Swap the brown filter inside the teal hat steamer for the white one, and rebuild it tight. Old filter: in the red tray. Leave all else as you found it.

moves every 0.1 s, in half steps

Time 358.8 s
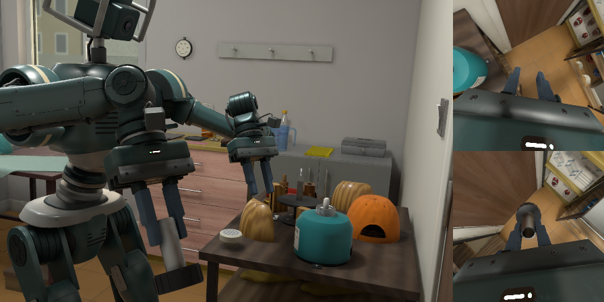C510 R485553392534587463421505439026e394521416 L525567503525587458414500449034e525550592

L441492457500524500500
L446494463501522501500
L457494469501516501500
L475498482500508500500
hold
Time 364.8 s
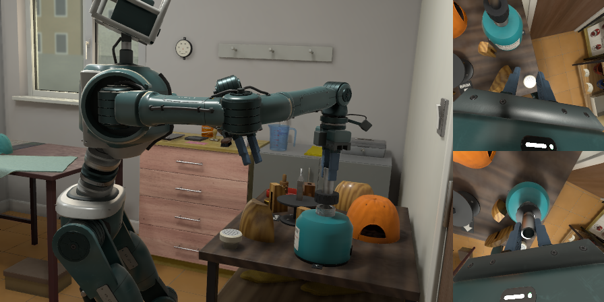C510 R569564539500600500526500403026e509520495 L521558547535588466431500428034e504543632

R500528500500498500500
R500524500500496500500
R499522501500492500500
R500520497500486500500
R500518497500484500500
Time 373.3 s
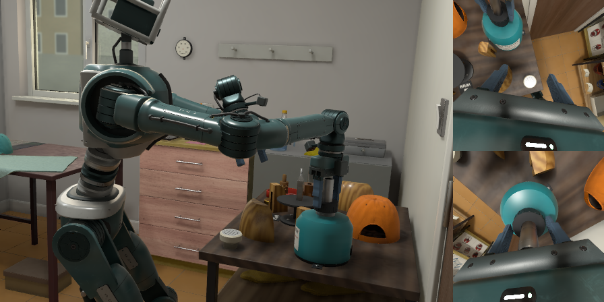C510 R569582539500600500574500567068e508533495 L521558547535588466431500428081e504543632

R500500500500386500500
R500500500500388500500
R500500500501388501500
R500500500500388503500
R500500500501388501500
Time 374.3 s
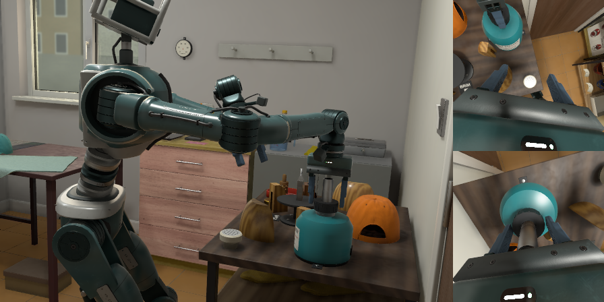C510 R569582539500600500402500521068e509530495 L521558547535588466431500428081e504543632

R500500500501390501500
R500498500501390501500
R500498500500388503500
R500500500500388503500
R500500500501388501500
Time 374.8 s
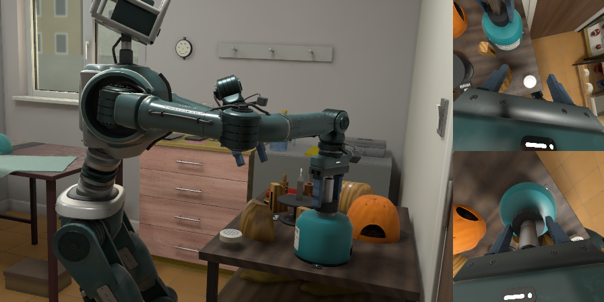C510 R569582539500600500432500427068e509529495 L521558547535588466431500428081e504543632

R500500500501390501500
R500500500500388500500
R500500500500388500500
R500500500501386501500
R500500500500400503500
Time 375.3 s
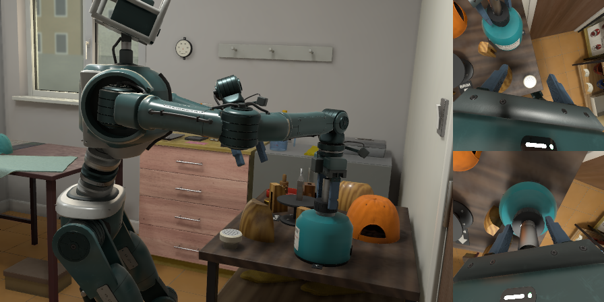C510 R569582539500600500528500404068e509528494 L521558547535588466431500428081e504543632

R500500500499438501500
hold
hold
R500500500500500500460
R500500500500500500460
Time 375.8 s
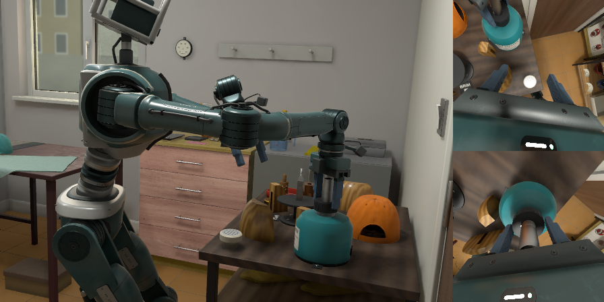C510 R569581539500600500545500410061e509528495 L521558547535588466431500428081e504543632

R500500500500500500460
R500500500500500500490
R500500500500502500490
R500502500500530500490
R500502500501574499500
R500504500500602497500
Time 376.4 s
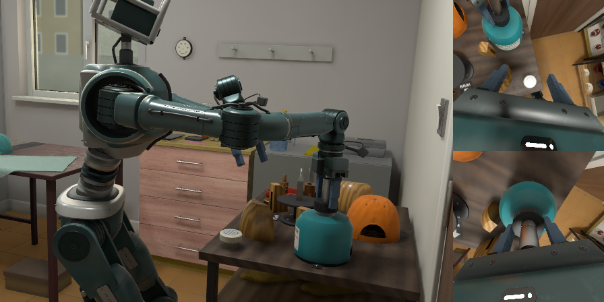C510 R569582539500600500520500402060e509528495 L521558547535588466431500428081e504543632

R500504500500608497500
R500504500500612497500
R500504500499614499500
R500504500499612499500
R500504500497612497500
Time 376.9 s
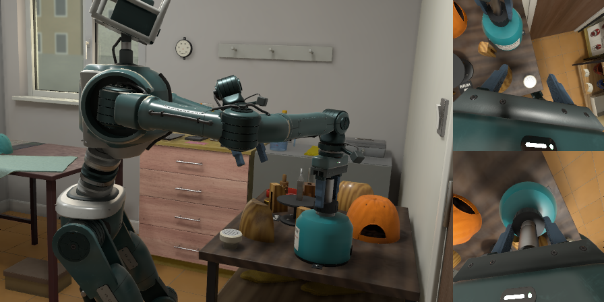C510 R569582539499600501427500432060e509529495 L521558547535588466431500428081e504543632

R499504499497612497500
R499504499497612497500
R499504499497612497500
R499504499497612497500
R499504499497610497500
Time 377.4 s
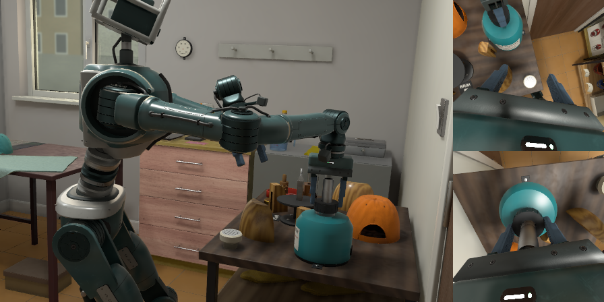C510 R569582539499600501404499529060e509530495 L521558547535588466431500428081e504543632

R499504499497612497500
R499504499496612496500
R499504499494612497500
R499504499494612497500
R499504499494612497500
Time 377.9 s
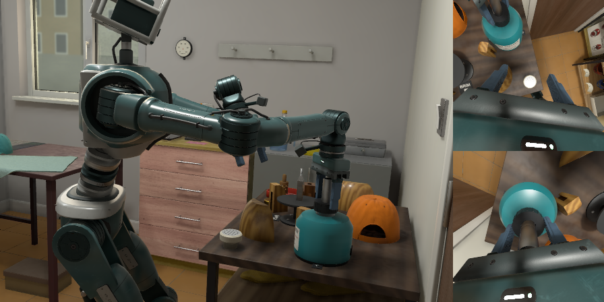C510 R569582539499600502477497597060e508532495 L521558547535588466431500428081e504543632

R499504499493610498500
R499504499493612498500
R499504499494612500500
R499504499493612501500
R499504499494612503500
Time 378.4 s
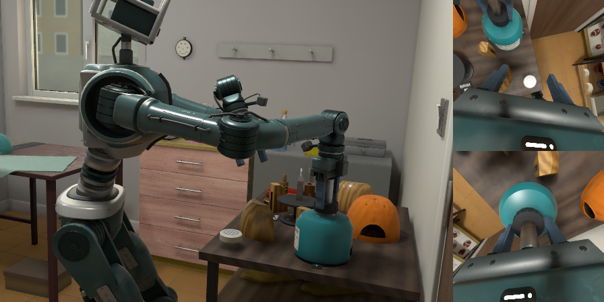C510 R569582539501600502572498570060e508533494 L520558547535588466431500428081e504543632

R497504500494612503500
R497504500494612503500
R497504500497612503500
R499504501499610501500
R500504500499610501500
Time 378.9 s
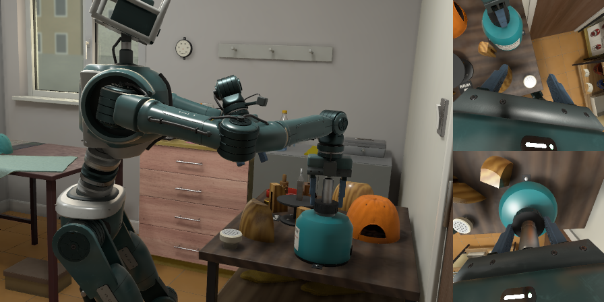C510 R569582539501600500597499474060e508535495 L521558547535588466431500428081e504543632

R500504500500584503500
R500504500500538503500
hold
hold
R500500500500500500500
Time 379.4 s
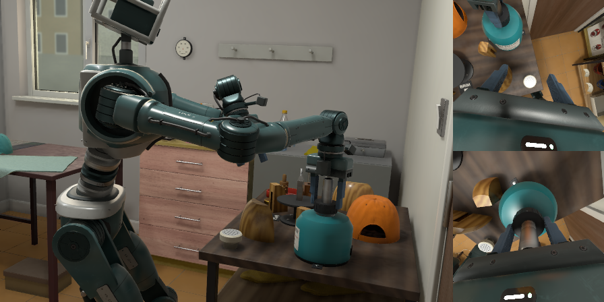C510 R569582539501600500580499440060e508536496 L520558547535588466431500428081e504543632

hold
hold
hold
R500500500500500500510
R500500500500500500508
hold
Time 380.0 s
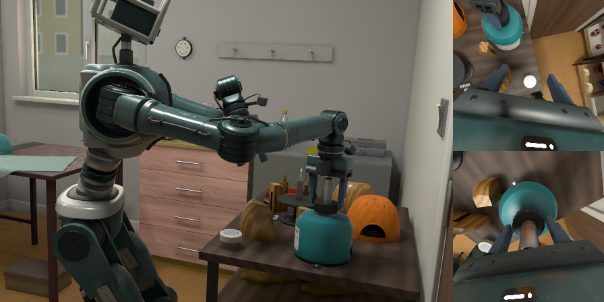C510 R569582539501600500580499440068e508536495 L521558547535588466431500428081e504543632

hold
R500500500500494500500
R500502500500458503500
R500502500500416503500
R500500500501394501500
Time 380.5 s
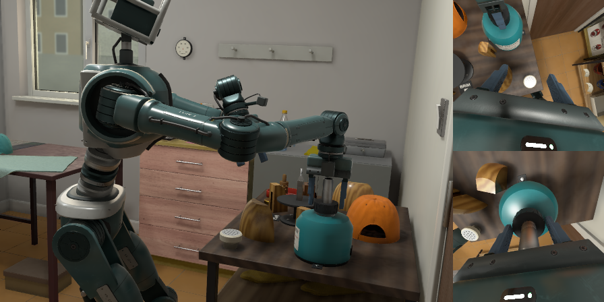C510 R569583539500600500597500477068e508535496 L521558547535588466431500428081e504543632

R500500500501390501500
R500500500501388501500
R500500500500388500500
R500500500500388500500
R500500500500388503500
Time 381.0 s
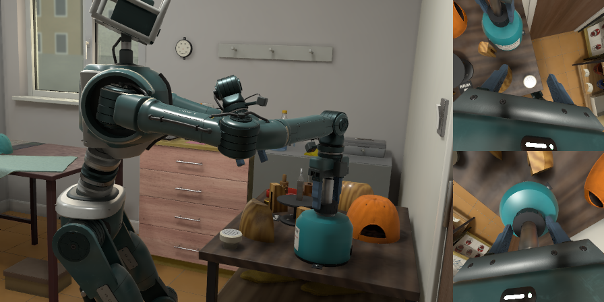C510 R569583539500600500569500572068e508533495 L521558547535588466431500428081e504543632

R500500500500388503500
R500500500500388500500
R500500500500388500500
R500500500501390501500
R500500500501390501500
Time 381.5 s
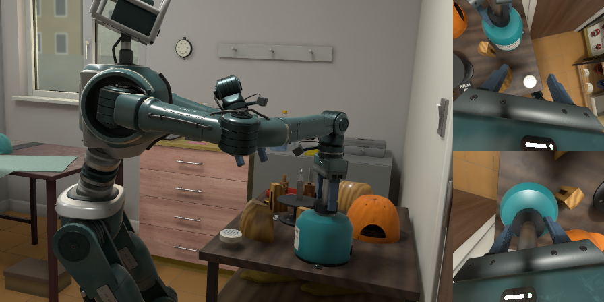C510 R569583539500600500473500596068e508532495 L521558547535588466431500428081e504543632

R501500499500388503500
R500498500500388503500
R499498501501390501500
R500500500501390501500
R500500500500390500500
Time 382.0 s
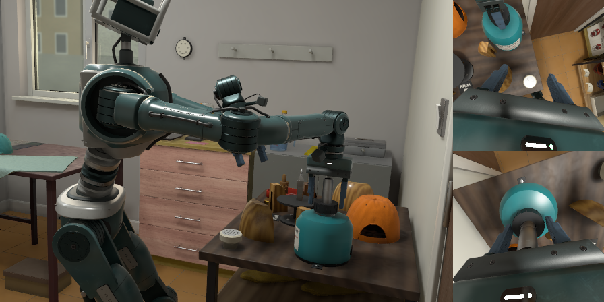C510 R569582539500600500406500535068e509530495 L521558547535588466431500428081e504543632

R500500500500388500500
R500500500501388501500
R500500500500390503500
R500500500500390503500
R500500500501388501500
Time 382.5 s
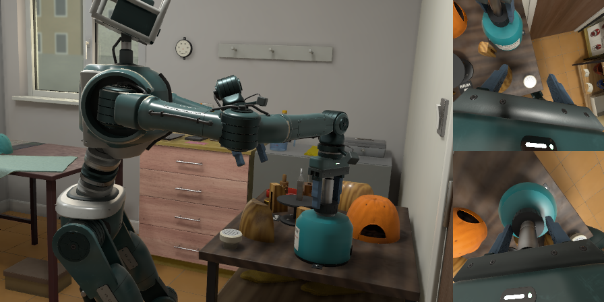C510 R569582539500600500422500437068e509529495 L521558547535588466431500428081e504543632

R500500500501388501500
R500500500500388500500
R501500501499390501500
R500500500500390503500
R500500500500394503500
